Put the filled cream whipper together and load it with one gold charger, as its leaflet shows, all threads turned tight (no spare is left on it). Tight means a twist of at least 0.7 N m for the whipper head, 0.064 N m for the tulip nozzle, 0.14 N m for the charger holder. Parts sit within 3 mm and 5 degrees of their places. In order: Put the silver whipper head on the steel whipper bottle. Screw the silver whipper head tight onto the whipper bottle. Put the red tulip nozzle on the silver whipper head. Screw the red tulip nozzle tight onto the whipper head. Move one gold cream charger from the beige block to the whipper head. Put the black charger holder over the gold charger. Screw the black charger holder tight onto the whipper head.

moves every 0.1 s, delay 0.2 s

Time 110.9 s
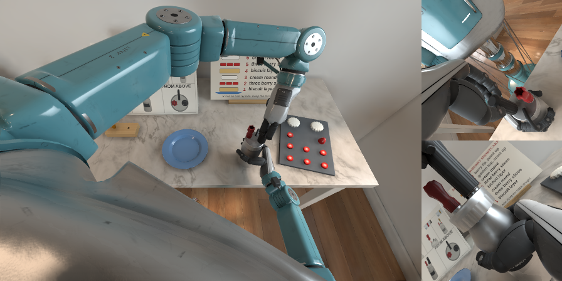C557 R533642330414503552552501586034t515520622i521573623m505564624e560612220 L545606323504600505533494594017t515472624i524441626m506440625e488546327 E530557

Lt500501500i500499500m500499500
hold
L500501500500497500500t500501500i500498500m500498500
L500500500502479500500t500502500i500498500m500498500
L501500500504459500500t500503500i500497500m500497500e468495515
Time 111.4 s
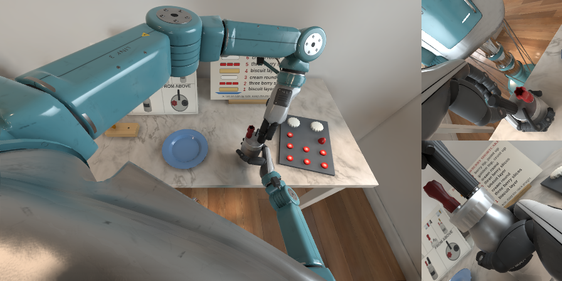C557 R533642330414503552552501586034t515520622i521573623m505564624e560612220 L545606323504600506531494595021t515474625i524439626m506438625e488546327 E530557

L501499501505449500500t500507500i500489500m500490500
L501498501505447501500t500505500m500489500
L501497500504448502500t500501500i499493500m500493500e468486509
L502497500503448503500i499499500m500499500
L502498501503448504500
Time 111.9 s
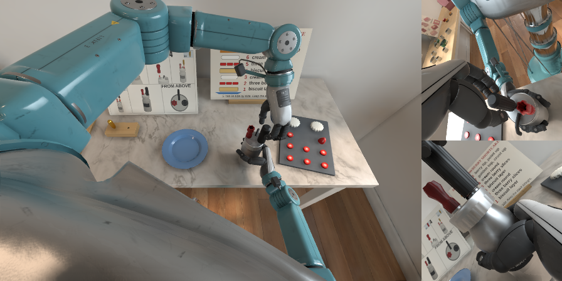C557 R534642330414503552552501586034t515520622i521573623m505564624e560612220 L545606324492599514448484584038t515480625i524428626m506427626e470542334 E530557

L501499502502448504500e491473501
L501498502500449502500
L501499501499451500500
L500500501499452500500
L499500501499452500500e501494499
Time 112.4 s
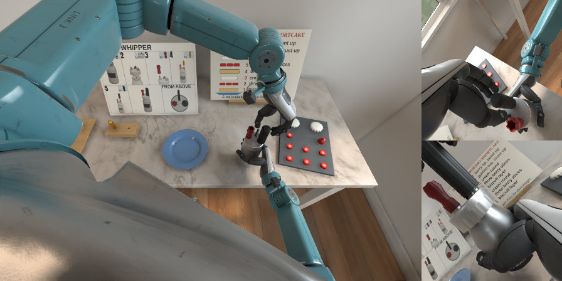C557 R534642330414503552552501586033t515520622i521573623m505564624e560612220 L546606325479598502403479508035t515478625i523428626m506428625e465530335 E530557

L500500501499451500500
L500500502499449500500
L500499502499448500500
L499500500499448500500e520498495
L498500500500447500500
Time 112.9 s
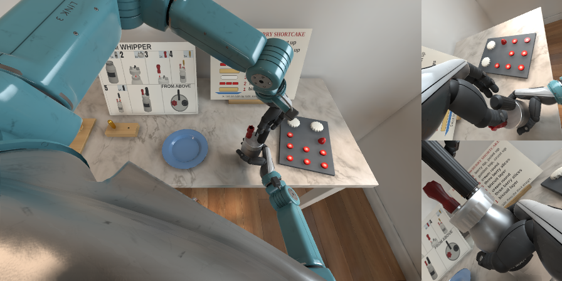C557 R534642330414504552552501586033t515520622i521573623m505564624e560612220 L545605324486597482435477428035t515478625i523428626m506428625e469527333 E530557

L498500501500447501500
L499500500500461500500
L500500500500482500500e511499496
hold
hold
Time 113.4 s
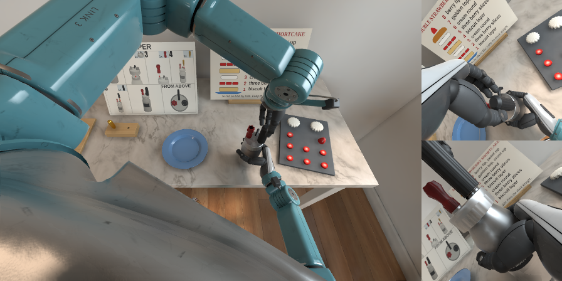C557 R533642330414504552552501586033t515520622i521573623m505564624e560612220 L545605324501597477501477403035t515478625i523428626m506428625e479528331 E530557

Lt500499500i500501500m500501500
L500501499500501500500t500494500i500506500m500505500
Rt503532492m500486494 L499502499499501500500
L499502499t500494500i500506500m500505500
Lt500495500i500506500m500505500
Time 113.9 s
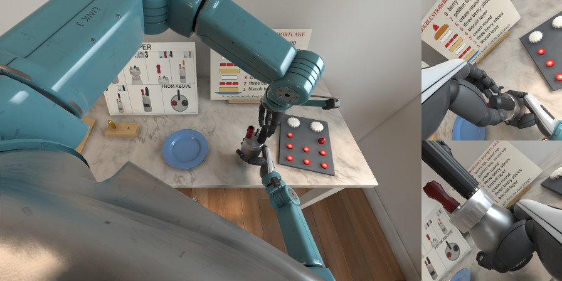C557 R533642330414504552552501586033t515520622i521573623m505564624e560612220 L545606324501597477501477403027t515474625i523433626m506432625e479528331 E530557

Lt500498500i500506500m500505500
Lt500500499i500501500m500505500
Lt500495499i500504499m500502499
L499500500500502500500t501487497i499506498m500504498
L500500499500512500500t501481495i499509497m500506497
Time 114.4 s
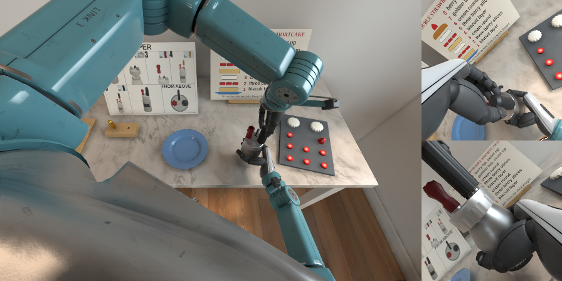C557 R534642330414504552552501586033t515520622i521573623m505564624e560612220 L545606324501597476501476403022t515473625i524436626m506437626e479528331 E530557

L501500500500524500500t501485496i499508498m500505498
L501500500500538499500i499508497m500506497
L501500499500550499500e477497506
L500500499500555499500t501485495i498509497m500507497
L501500498500556500500
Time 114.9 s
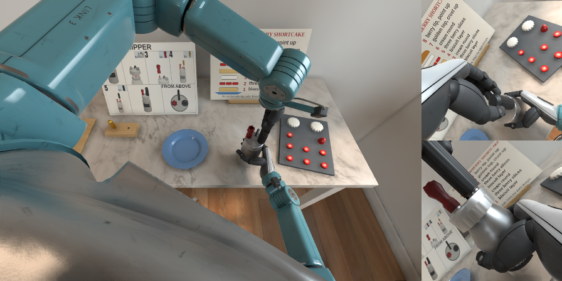C557 R534642330415504552552501586033t515520622i521573623m505564624e560612220 L545606324489597479450477416020t515471625i524437626m506436625e472527333 E530557

L501500498501553500500t501483495i498510497m500508497e486503503
L500500499501551499500t501482495
L499500499500549499500
L499500499500549500500m499509497
L500500499500550500500
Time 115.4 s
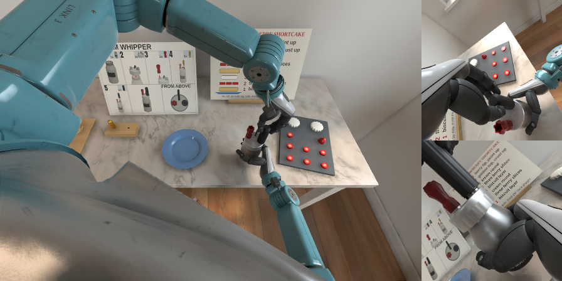C557 R533642330415504552552500585033t515520622i521573623m505564624e560612220 L545606324479598498403478494019t515470624i524437626m507436625e464530335 E530557

L500500499501553500500e508528500
L498500499501556500500
L498500499501557500500
L498501499500557499500e526511493
L499501499500557499500
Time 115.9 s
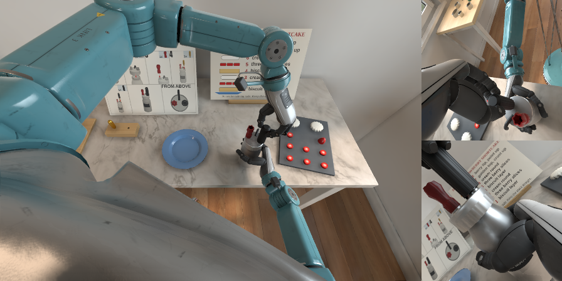C557 R533642330415504552552501586033t515520622i521573623m505564624e560612220 L545606324487598517441479578019t515470624i524437626m506436625e470542334 E530557

L498500500501557500500
L498500500502556500500e529498490
L498500501501551499500
L499500501501540500500
L499500501501526500500
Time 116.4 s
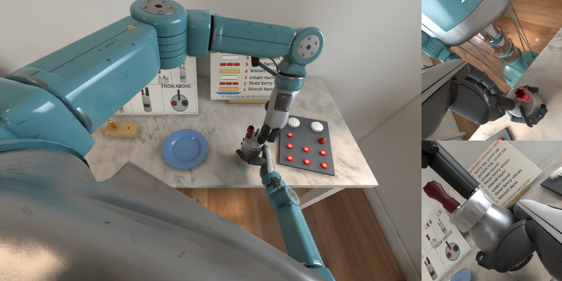C557 R533641330415504552552500586033t515520622i521573623m505564624e560612220 L545606324509598519535479591019t515470624i524437626m506436625e484543330 E530557

L499500500501512500500
L500500501
hold
L500500500500500500500
Lt501490497i499506498m500505498
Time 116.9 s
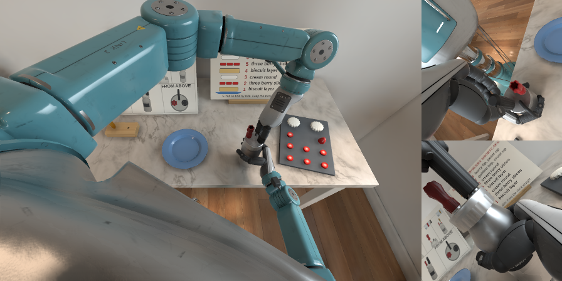C557 R534641330414504552552501586033t515520622i521573623m505564624e560612220 L545606324513598518555478580019t515470624i524437626m506436625e487543328 E530557

L500499500t500499500i500501500m500501500
Lt500501500i500499500m500499500
Lt500501500i500498500m500498500
L500500500500490499500t500502500i500498500m500497500e496497502
L501500500500470499500t500502500i500498500m500497500
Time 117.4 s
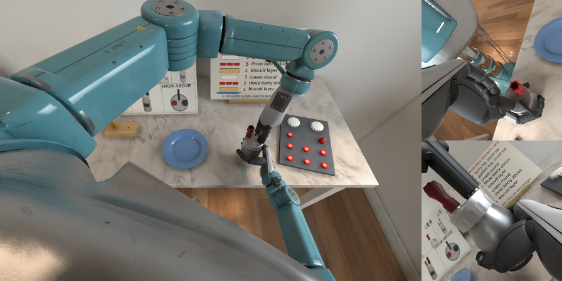C557 R533641330414504552552501586033t515520622i521573623m505564624e560612220 L545606324513598517555478580023t515472625i524435626m506435626e487543328 E530557

L501500500500455500500t500506500i500494500m500494500
L501500499499449500500e476501510
L501500500499449500500
L501499500500449500500t500501500m501499500
L501499500500448500500e473492508
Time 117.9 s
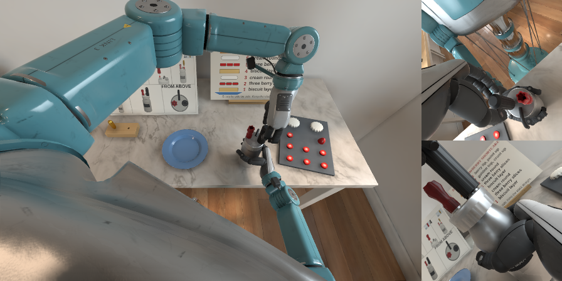C557 R534642330414503552552501586033t515520622i521573623m505564624e560612220 L545606324498598522484478596035t515478625i524429626m506428626e477544332 E530557

L501499501499448500500
L501499501499448500500
L500500501499448500500e483483503
L500500501499449499500
L500500502499450499500
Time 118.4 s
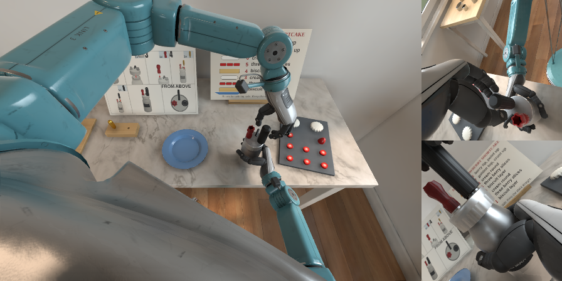C557 R534642330414504552552501586033t515520622i521573623m505564624e560612220 L545606324480597511412478542035t515478625i524428626m507428626e465538335 E530557

L500500501498450500500
L500500501498449500500e503488499
L500500502499448500500
L499500502500448500500
L499499501500448499500
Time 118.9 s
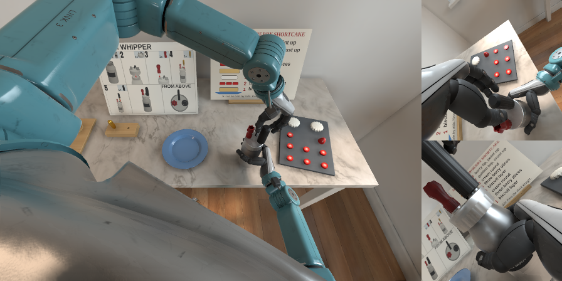C557 R533641330414503552552501586033t515520622i521573623m505564624e560612220 L545605324481598489414478454035t515478625i524428626m507428626e465530335 E530557

Rt503532492i500484498 L499500501499448499500e521499495
L499500501499448500500
L499500500499448500500
L499501499500456500500e521504494
L499500500500476500500
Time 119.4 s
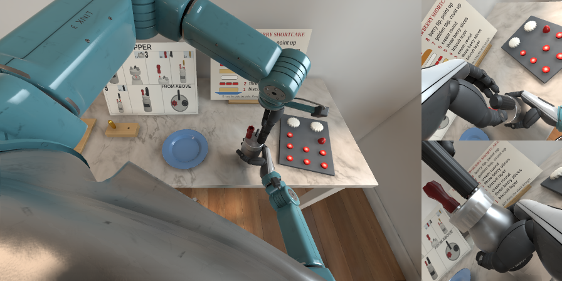C557 R534642330414503552552501586034t516520622i521574624m505564624e560612220 L545606324499597477488477403035t515478625i524428626m507428626e476532332 E530557

hold
hold
hold
L500501501t500494500i500506500m500505500
L500502501500500501500i500507500m500506500
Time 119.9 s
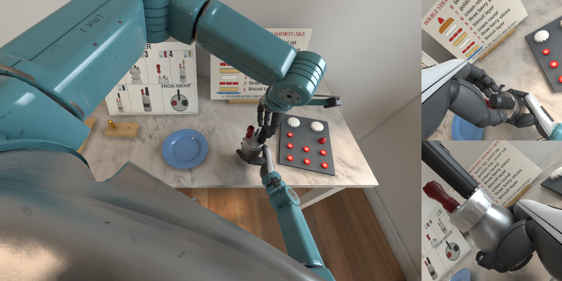C557 R534641330414503552552501586034t516520622i521574624m505564624e560612220 L545605324504597478509477403035t515478625i524428626m507428626e479532331 E530557

Lt500494500i500507500m500506500
L500501500499500500500t500495500i500507500m500506500
Lt500499500i500507500m500506500
Li500502499m500506499
Lt501492498i499505498m500503498
